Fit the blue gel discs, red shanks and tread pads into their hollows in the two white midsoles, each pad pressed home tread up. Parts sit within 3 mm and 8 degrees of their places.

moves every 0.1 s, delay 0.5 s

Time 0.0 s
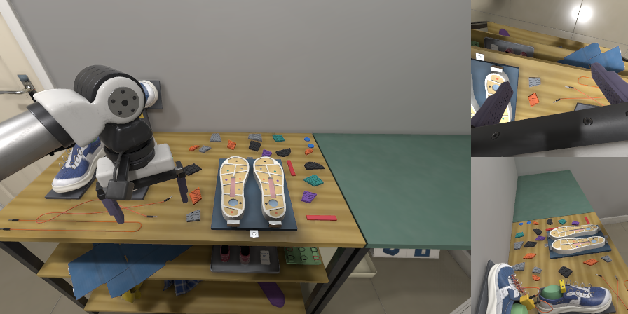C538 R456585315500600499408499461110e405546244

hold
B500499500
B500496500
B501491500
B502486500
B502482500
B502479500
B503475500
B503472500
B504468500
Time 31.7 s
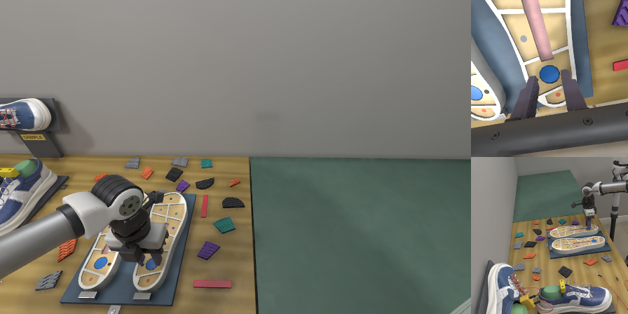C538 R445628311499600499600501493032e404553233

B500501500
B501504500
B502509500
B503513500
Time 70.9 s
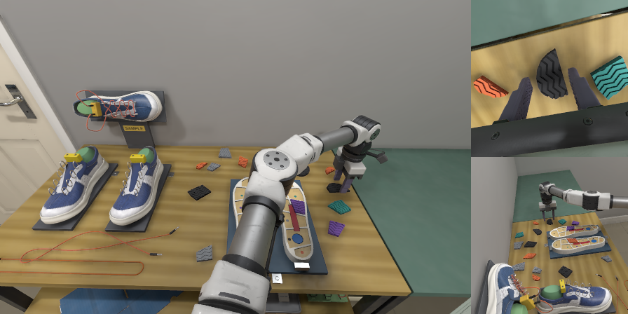C538 R590638380499600499497499400052e516575331

R500500500
hold
R500500500
hold
hold
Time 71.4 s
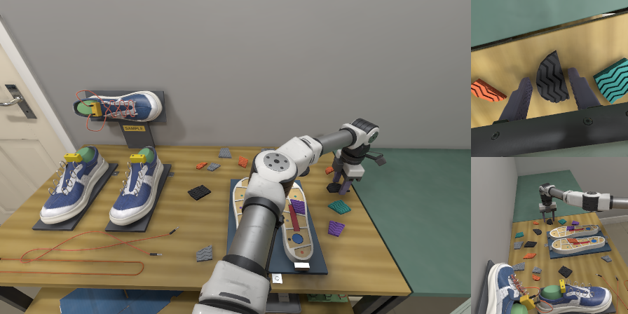C538 R590640381499600499497499400052e516576331

hold
hold
hold
hold
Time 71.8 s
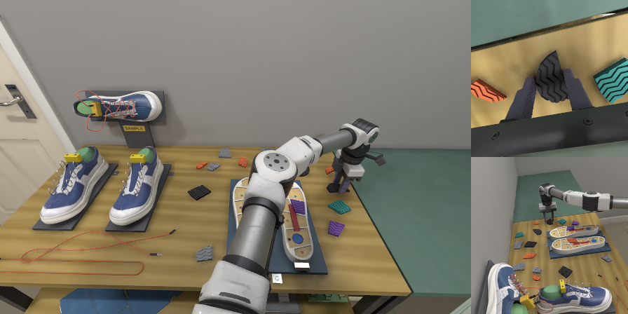C538 R590640381499600499497499400039e516576331

R499495500
R498488500
R491479500
R482473499500501500500
R469472499500502500500
R459477498500503500500
R453484498500503500500
R450490498499503500500
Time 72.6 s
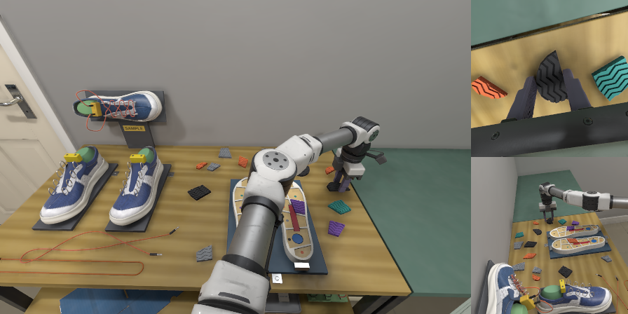C538 R590638381499600499497499400038e515575331

R449494498499504500500
R449496498499504500500
R449498499499503500500
R448500499499503501500
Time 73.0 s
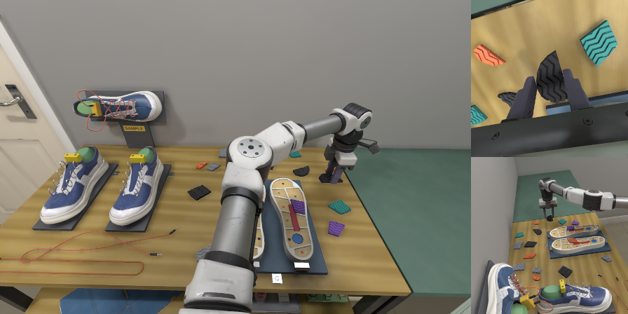C538 R578626380500600500494500400038e501568333

R448501498500504501500
R449502498500504500500
R451503499500503500500
R453505499500503500500
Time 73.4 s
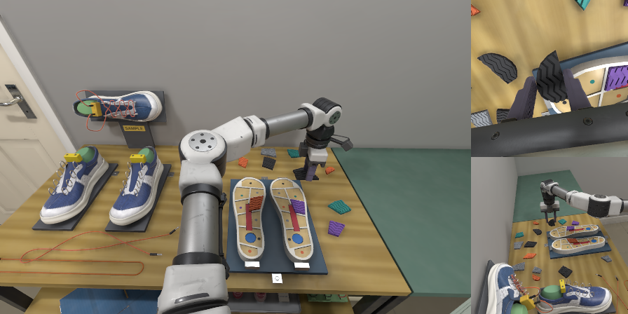C538 R556623380500600499489499401038e478565333

R460506499
R469507499499502500500
R481508499
R491508500
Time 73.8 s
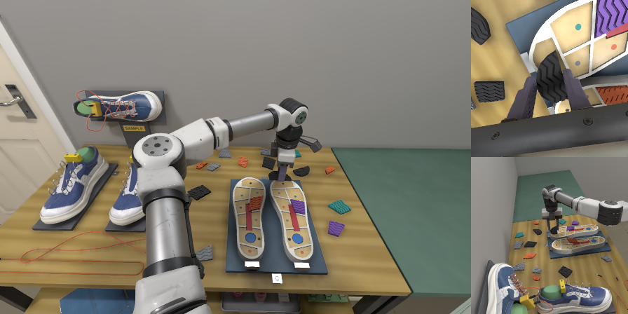C538 R533623379500600499483499401038e459564328

R497505500
R499501500
hold
hold
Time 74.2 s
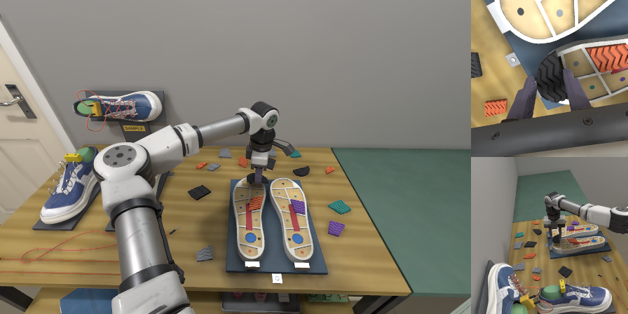C538 R516626379501600499479499402038e445566322

R500502500
R500504500501501500500
R500504500
R500503500
